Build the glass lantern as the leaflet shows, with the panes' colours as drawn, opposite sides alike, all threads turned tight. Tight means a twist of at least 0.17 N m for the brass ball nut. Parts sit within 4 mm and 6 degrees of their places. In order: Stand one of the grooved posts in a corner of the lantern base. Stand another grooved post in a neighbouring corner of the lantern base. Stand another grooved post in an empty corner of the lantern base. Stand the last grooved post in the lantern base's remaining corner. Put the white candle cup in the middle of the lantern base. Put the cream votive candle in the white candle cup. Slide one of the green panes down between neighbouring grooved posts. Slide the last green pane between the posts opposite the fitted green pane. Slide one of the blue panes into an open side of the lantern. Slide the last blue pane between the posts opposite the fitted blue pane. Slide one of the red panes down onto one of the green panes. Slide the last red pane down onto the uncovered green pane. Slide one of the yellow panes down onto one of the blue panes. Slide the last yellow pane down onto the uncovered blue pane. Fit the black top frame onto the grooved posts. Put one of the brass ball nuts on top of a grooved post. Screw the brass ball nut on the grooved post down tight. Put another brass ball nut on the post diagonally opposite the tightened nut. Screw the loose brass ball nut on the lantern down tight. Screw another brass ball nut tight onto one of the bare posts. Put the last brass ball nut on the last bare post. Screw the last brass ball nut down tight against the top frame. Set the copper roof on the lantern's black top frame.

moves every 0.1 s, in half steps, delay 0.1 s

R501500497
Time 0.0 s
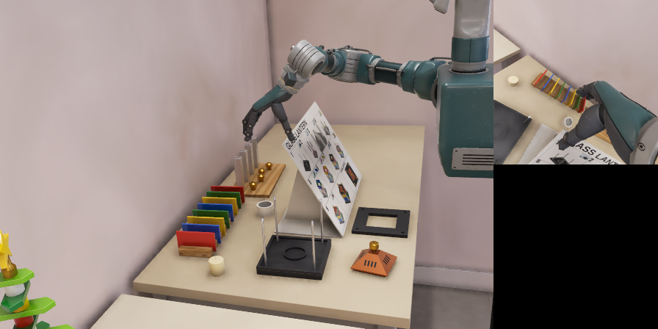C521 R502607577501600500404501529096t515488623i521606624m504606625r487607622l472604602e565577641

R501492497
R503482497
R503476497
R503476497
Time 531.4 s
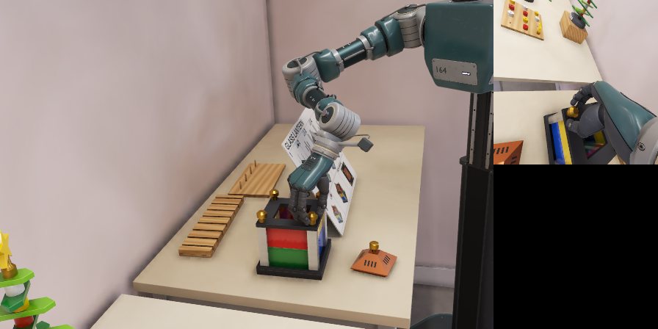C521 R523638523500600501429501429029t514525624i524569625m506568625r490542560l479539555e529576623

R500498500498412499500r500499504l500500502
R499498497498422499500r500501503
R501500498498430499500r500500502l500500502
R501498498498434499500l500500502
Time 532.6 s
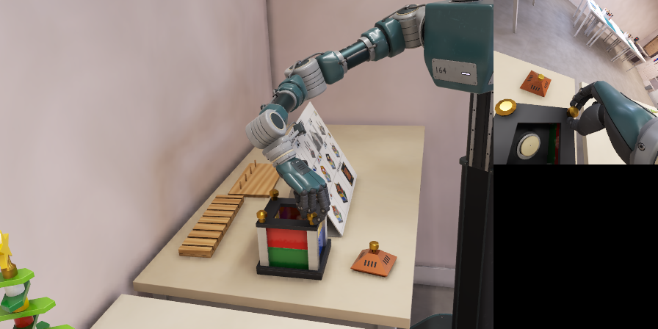C521 R523638522500600500586500449020t515529625i524565626m506564626r490540566l478539559e535577601

R504498500502466501500t501513496i499493498m500494497r500501498l501500498
Rt502522492i498489497m499490496r500500497
Rt502522492r500500497l501500497
Rt502523492i499489497m500490496r500500497
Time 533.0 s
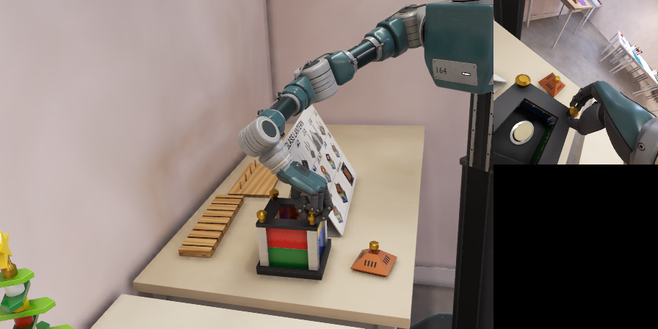C521 R523638522501600500596499472017t515531624i523564625m506562625r490540564l479540558e538576595

R504498502501530503500t502522492m500490496r500500497l501500498
R504498502501572503500r500500497l500500498e466512591
R503496504500598500500r500500497l500500498
R503496504500606500500
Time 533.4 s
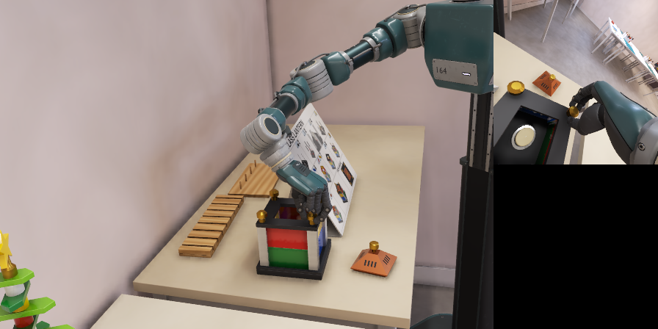C521 R523638522500600501587501450016t515531624i525563625m506561624r490540560l479540555e534577604

R504496502500600500500t504522492r500501498l500501498
R504496502499590502500e484482569
R504498500499580502500e490484549
R504498500497576501500t505521492i497489496r499501498l500501498
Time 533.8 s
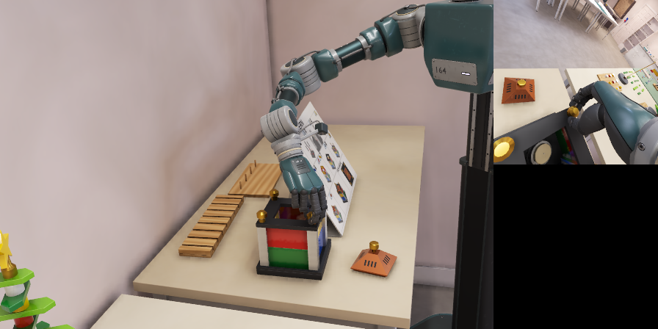C521 R523638523500600501526501403016t514531624i525563625m506562625r490541558l479541552e529576625

R504498500498576499500
R504498500500574500500
R504498500502578501500i498488496r500502499
R505496498499586502500
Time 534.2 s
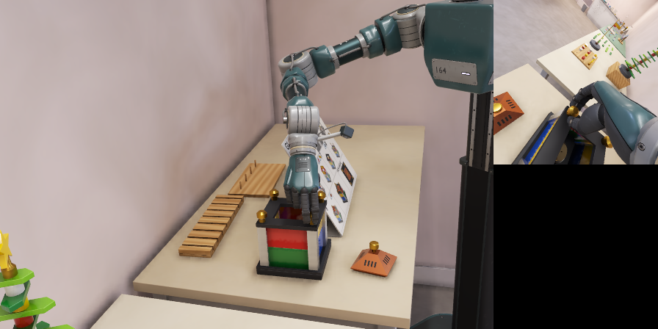C521 R523638523501600501472501404016t515531624i524564625m506562625r490542556l478541551e529577628

R505496498499594502500
R505496498499602502500
R504496497500608500500
R504496497500610500500e530526412
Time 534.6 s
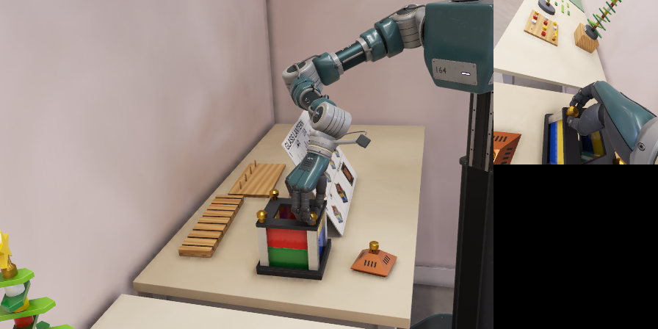C521 R523638523501600500416501445016t516531624i524564625m506561625r490543555l478541551e533585618

R504496497501610503500
R504496497501612503500
R504496497502600501500t502515496i499492498m500494498e545514410
R504496497502560501500t500504499i500498499m500499499
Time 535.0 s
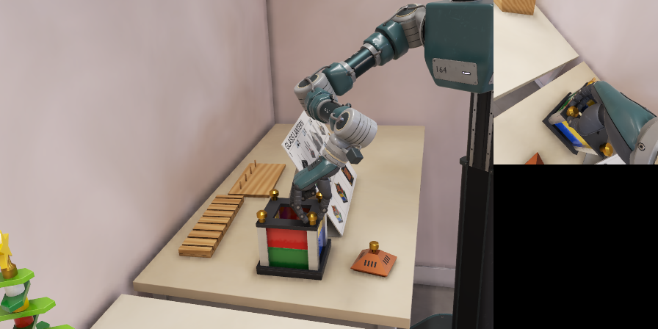C521 R523638523501600500402501522017t516531624i524564625m506561624r490543555l478541551e542590599

R501496498501510503500t500499500i500501500m500501500
R501496498499452502500i500502500m500501500
R500496500499410502500t501498500i500502500m500502500e458482575
R502498501499392502500t500498500i500503500m500502500
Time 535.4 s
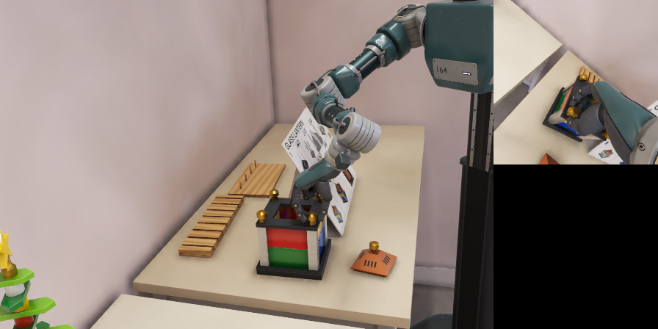C521 R523638523500600501401500514021t516529624i524565625m506564625r490543555l478541551e538588605

R502500501500390500500t500496500i500504500m500505500r500499502l500499501
R503500499500388500500i499502500r500496503l501498505e467470589
R501498498498392499500t500498500r500499505l500499504
R501496498498398499500r500499504l500499503
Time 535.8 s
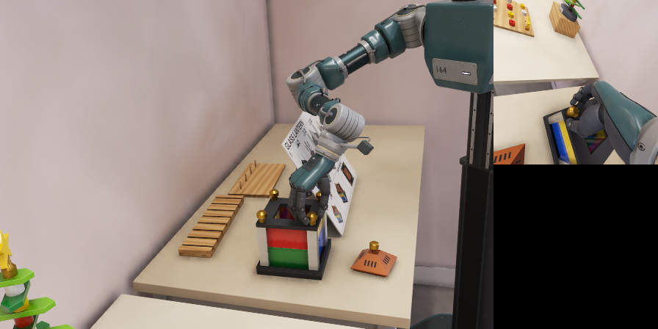C521 R523638523500600502422501438029t516525624i524569625m506568625r490540558l478540554e531582622

R503498499498404499500r500501505l501499504e481456540
R502498501498414499500l501499504
R500498500498424499500t499500500r500500503
R499498497498430499500r500500502
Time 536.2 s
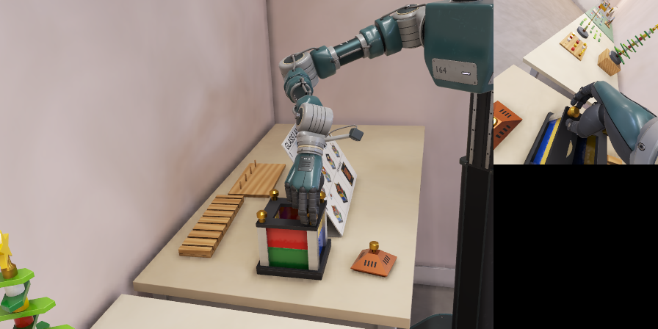C521 R523638523500600502478502403029t516525624i523569625m506569625r490541564l479539558e528574627

R499498497498430499500l500500501
R501498498497428501500r500499501
R503498499499426502500t500501500
R504498497500416500500t500505500i500496500m501496500
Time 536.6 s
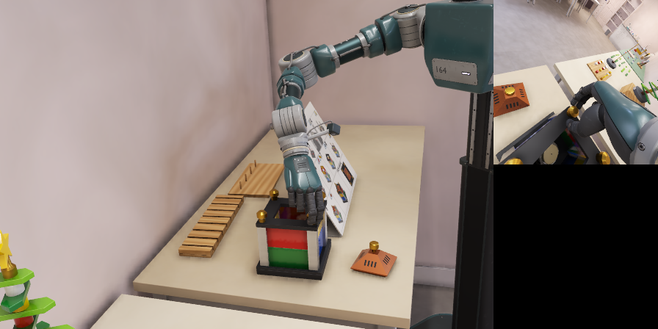C521 R523638523500600501529501404029t515525624i523569625m506569625r490540566l479539560e529576623

R504500497500400500500
R504500497500392500500t500504500i500496500m500496500
R505500498500392500500t500504500i500501500m500495500
R504498500502420501500t500499500
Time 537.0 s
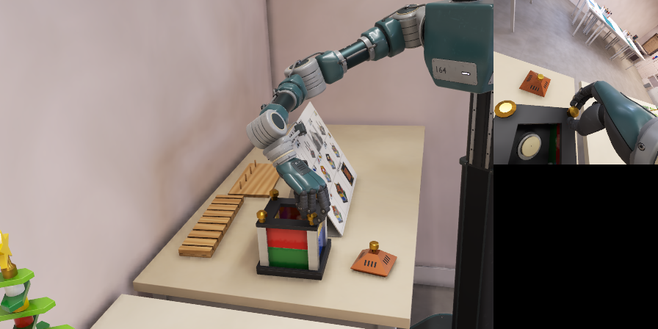C521 R523638522500600500585500448021t515529624i524565625m506565625r490540566l479539560e535577601

R506498501502462501500t500501500i500499500m500501500
Rt501511497i500494499m500498499r500500499l500501499
Rt502520494i499490498m499494497r500500497l501500497
Rt503523492i499490497m499490496l501501497
